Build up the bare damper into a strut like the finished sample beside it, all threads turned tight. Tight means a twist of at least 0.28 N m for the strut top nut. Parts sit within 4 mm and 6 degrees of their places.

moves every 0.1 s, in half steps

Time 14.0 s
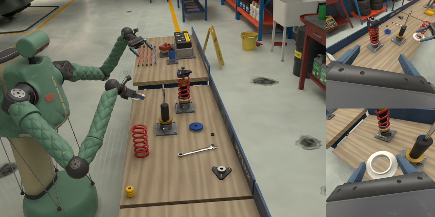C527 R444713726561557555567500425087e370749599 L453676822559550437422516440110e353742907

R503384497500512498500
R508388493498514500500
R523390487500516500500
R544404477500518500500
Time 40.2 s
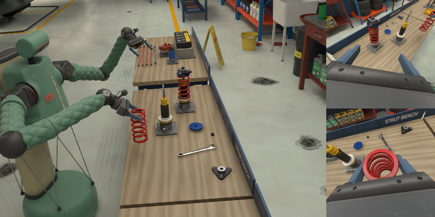C527 R453704645581558506507500400084e324680548 L453676822559550437422516440110e353742906

R511384525500490498500e524454513
R517384536500480498500e527452516
R519390547500474498500e534454522
R523392556500470498500e542458525
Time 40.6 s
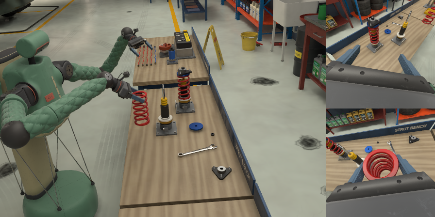C527 R457682653579558518522501402084e328670551 L453676822559550437422516440110e353742906

R526396561498470498500e551460531
R529396564498470498500e554460534
R529402564500470498500e559464539
R530408570500468498500e566472545
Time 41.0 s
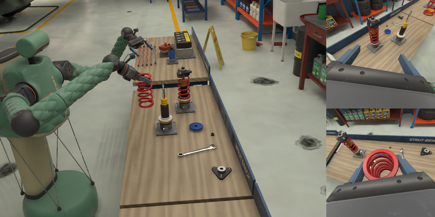C527 R465662668573558536544501410084e339661557 L453676822559550437422516440110e353742906

R533418577500468498500e573478550
R538436588500468498500e584488559
R545452596500466498500e592496567
R546476600500468498500e593508571
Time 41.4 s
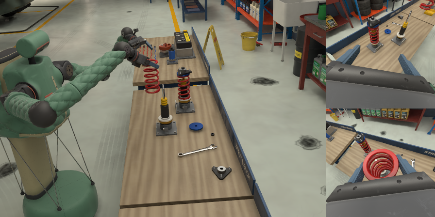C527 R474651687562558553564500423084e354657569 L453676822559550437422516440110e353742906

R548488602500468498500e594516575
R545498597500472498500e588520576
R539498586500474498500e580524574
R525498563500482500500e561522560
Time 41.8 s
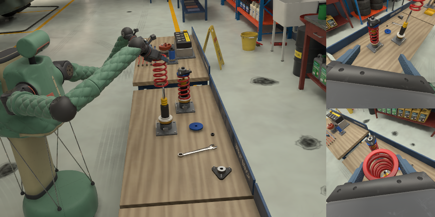C527 R484652707551558564578500438084e372660583 L453677822559550437422516440110e353742906

R514496538502488500500e540514541
R503494513e524510523
R498492502500498498500e514508513
hold
